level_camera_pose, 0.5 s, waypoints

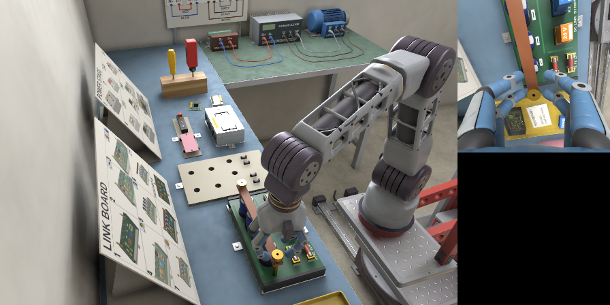R 101 614 455, -1 100 7, 99 0 13, 31, tips 19 -24 146, 18 24 147, -18 24 146, -18 -23 147. Base. Camera 715, 0 62 79, 100 0 0
R525653364499600507599500513031t500500500i500500500m500500500r500500500 B500500500

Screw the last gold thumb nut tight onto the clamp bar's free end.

R524653363496600506588501548032
